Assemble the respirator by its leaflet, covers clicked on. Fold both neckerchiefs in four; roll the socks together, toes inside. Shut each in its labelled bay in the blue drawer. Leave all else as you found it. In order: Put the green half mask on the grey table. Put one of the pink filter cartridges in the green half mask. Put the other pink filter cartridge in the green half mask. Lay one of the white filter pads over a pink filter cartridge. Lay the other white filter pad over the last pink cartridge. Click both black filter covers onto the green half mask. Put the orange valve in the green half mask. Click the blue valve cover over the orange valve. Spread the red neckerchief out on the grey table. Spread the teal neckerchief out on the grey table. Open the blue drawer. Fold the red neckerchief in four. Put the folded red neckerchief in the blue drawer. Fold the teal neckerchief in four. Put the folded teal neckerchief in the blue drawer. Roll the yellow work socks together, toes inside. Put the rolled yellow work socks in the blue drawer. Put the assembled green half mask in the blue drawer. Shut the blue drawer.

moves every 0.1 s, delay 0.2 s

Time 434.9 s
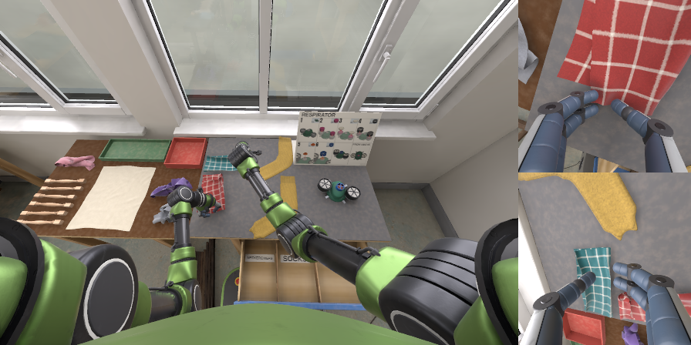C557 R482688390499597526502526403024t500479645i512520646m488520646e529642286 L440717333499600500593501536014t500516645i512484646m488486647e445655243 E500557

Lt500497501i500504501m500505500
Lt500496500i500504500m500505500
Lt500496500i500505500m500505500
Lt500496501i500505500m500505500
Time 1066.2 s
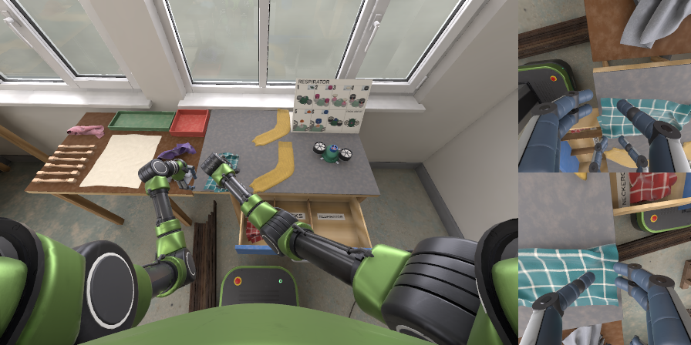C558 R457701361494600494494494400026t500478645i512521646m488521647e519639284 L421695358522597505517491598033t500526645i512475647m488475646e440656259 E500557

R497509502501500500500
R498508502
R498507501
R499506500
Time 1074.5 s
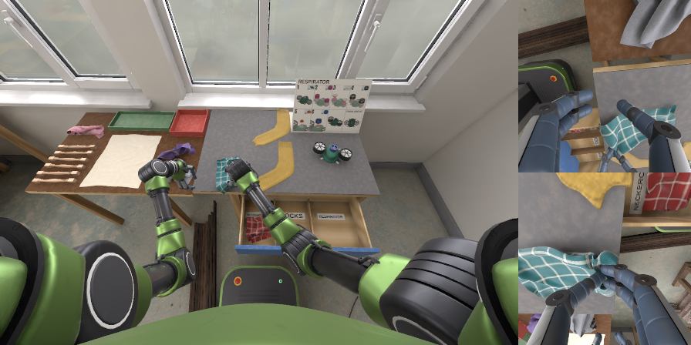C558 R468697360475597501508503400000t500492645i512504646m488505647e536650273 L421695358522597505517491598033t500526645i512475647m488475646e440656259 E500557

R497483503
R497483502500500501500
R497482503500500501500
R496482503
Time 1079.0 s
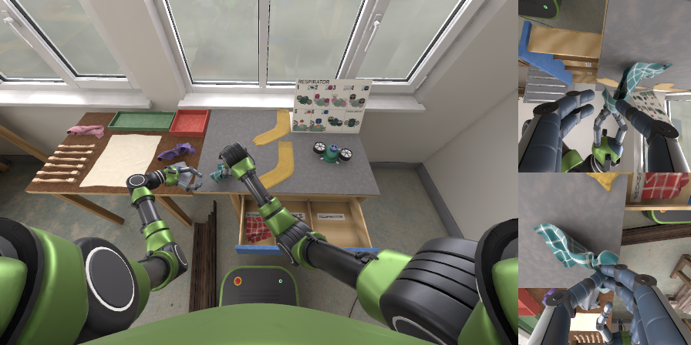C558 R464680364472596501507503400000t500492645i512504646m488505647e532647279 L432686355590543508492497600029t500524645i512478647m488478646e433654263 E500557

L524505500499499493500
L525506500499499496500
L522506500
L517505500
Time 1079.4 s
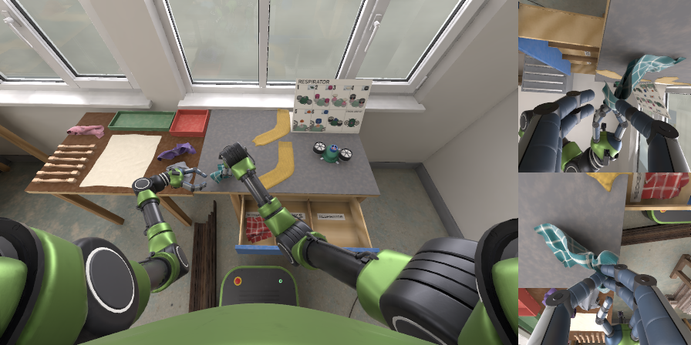C558 R464680364472596501507503400000t500492645i512504646m488505647e532647279 L438687356594534509490499600029t500524645i512478647m488478646e435655262 E500557

L511502500
hold
hold
hold
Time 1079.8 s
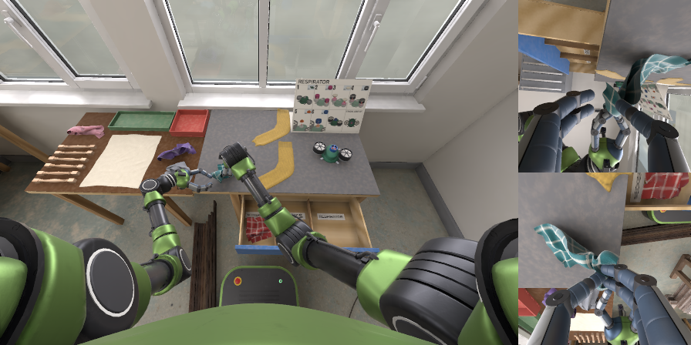C558 R463680364472596501507503400000t500492645i512504646m488505647e531647279 L443689356594534510490499600029t500524645i512478647m488478646e437655260 E500557

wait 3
L500502500
L500504500
L500507501
L501509502
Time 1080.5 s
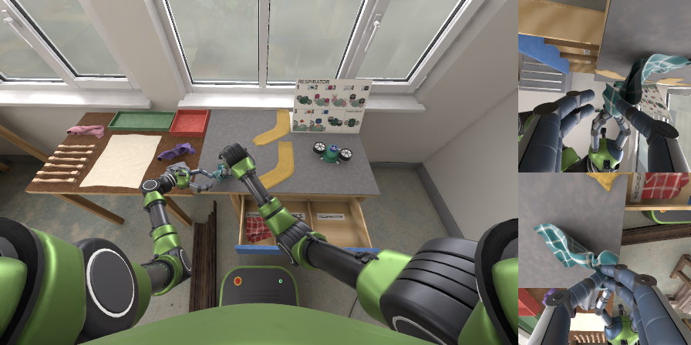C558 R464680364472596501507503400000t500492645i512504646m488505647e531647279 L443690356594534510490499599029t500524645i512478647m488478646e437655260 E500557

L502510502
L503510502501500499500
L505508502
L509506503
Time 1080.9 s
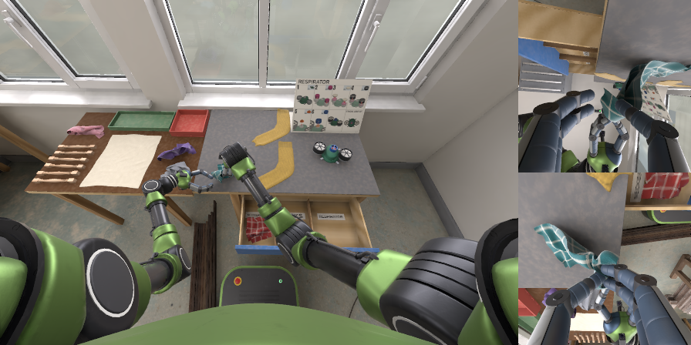C558 R464680364472596501507503400000t500492645i512504646m488505647e531647279 L443693357594533510490499599029t500524645i512478647m488478646e436655262 E500557

L511502503500500500500
L513499502
L513497500
L513496499
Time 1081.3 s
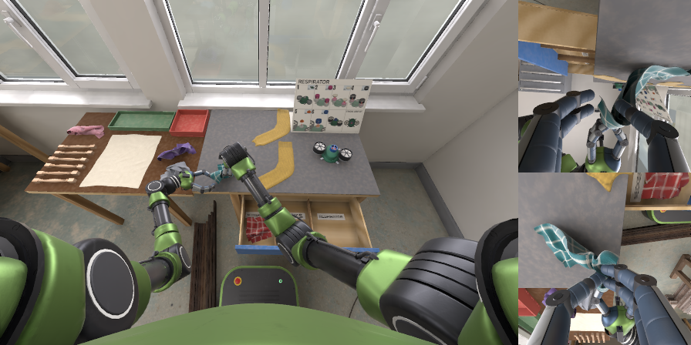C558 R464680364472596501507503400000t500492645i512504646m488505647e532647279 L445695358594533510490499599029t500524645i512478647m488478646e437655262 E500557

L512495499
L511495499
L509496499
L507496499
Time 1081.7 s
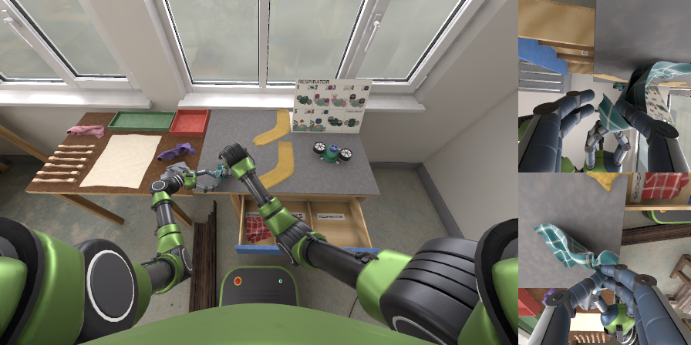C558 R464680364472596501507503400000t500492645i512504646m488505647e531647279 L449694358594533510490499600029t500524645i512478647m488478646e438655261 E500557

hold
hold
hold
hold
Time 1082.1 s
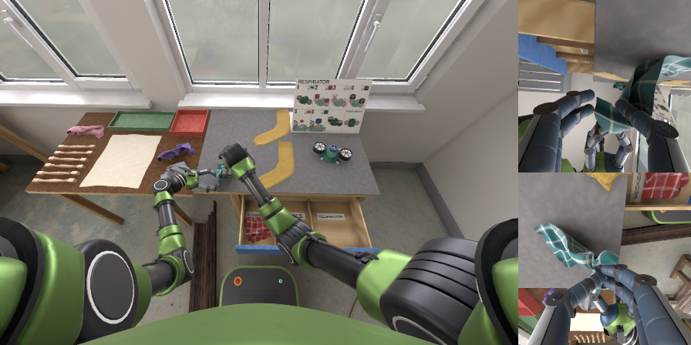C558 R464680364472596501507503400000t500492645i512504646m488505647e531647279 L451693358594533510490499600029t500524645i512478647m488478646e439656260 E500557

L501498499t500496500i500504500m500504500
L501497499i500505500m500505500
L502496499t500496500i500505500
L502496499t500496500i500505500m500505500
L502496499t500496500i500505500m500505500
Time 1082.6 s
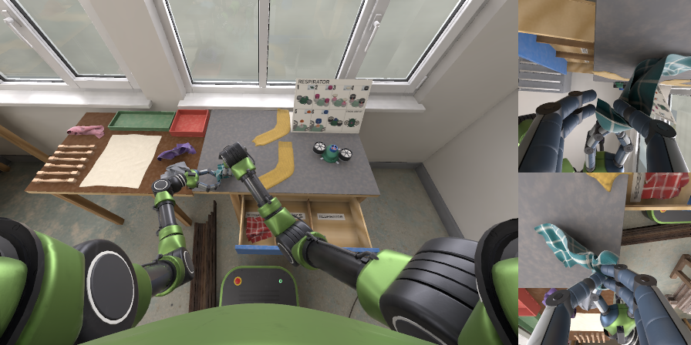C558 R464680364472596501507503400000t500492645i512504646m488505647e531647279 L451692358594533510490499599021t500520645i512482647m488482647e439656260 E500557

L501496499t500496500i500505500m500505500
Lt500496500i500505500m500505500
Lt500496500i500505500m500505500
Lt500496500i500505500m500505500
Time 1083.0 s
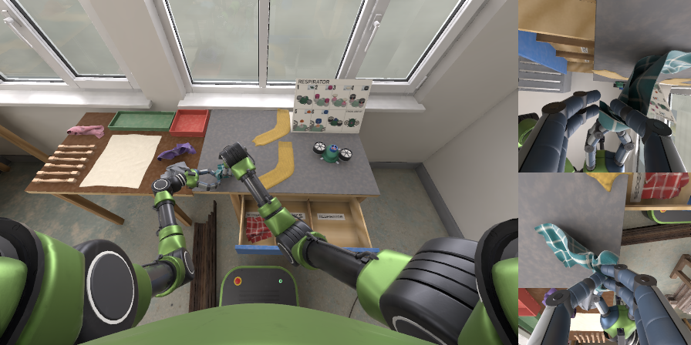C558 R464680364472596501507503400000t500492645i512504646m488505647e531647279 L452691358594533510490499600011t500515645i512487647m488487647e439656259 E500557

Lt500496500i500505500m500505500
Lt500496500i500505500m500505500
Lt500496500i500505500m500505500
Lt500496500i500506500m500505500
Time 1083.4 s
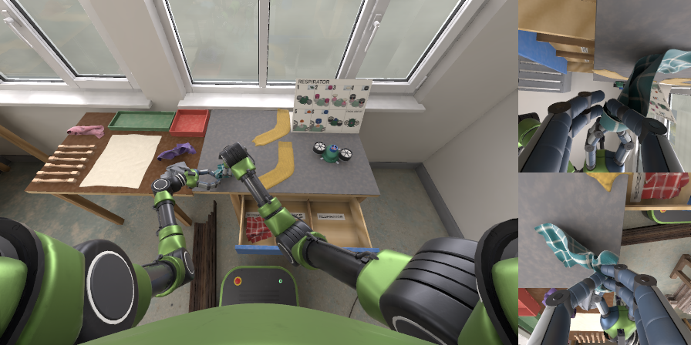C558 R464680364472596501507503400000t500492645i512504646m488505647e531647279 L452691358594533510490499600001t500511645i512493647m488493647e439656259 E500557

Lt500495500i500506500m500506500
Lt500495500
Lt500494500
Lt500497499m500504498
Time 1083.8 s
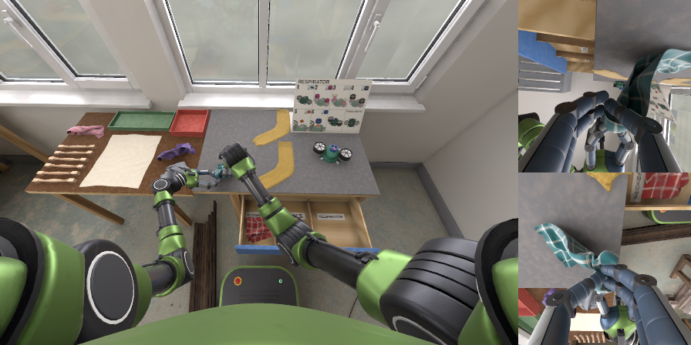C558 R464680364472596501507503400000t500492645i512504646m488505647e531647279 L452691358594533510490499600000t500508647i512498648m488496648e439656259 E500557

Lt500488494i500510495m500512494
Lt500478488i500517491m500520490
Lt500473482i500522487m500524486
Lt500474483i500520488
hold
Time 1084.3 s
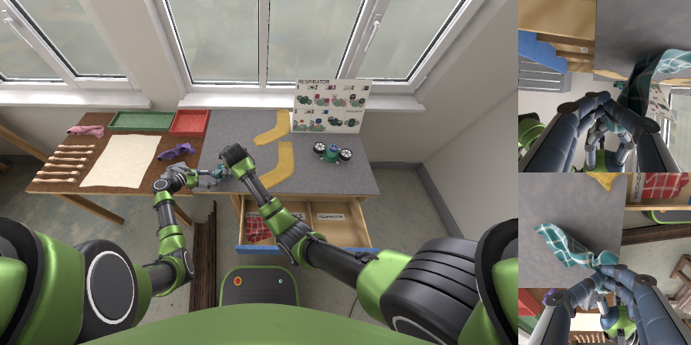C558 R464680364472596501507503400000t500492645i512504646m488505647e531647279 L452691358594533510490499600000t500505646i512501646m488497648e439656259 E500557

Lt500476485
L500499499
L498498499
L496498498
L493498498
L492498497
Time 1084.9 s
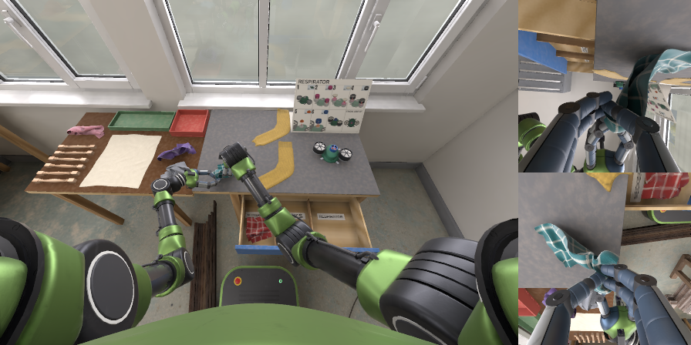C558 R464680364472596501507503400000t500492645i512504646m488505647e531647279 L451691358594533510490499599000t500504645i512502646m488497647e439656260 E500557

L491498497
L491499497
L491499498
L493499498
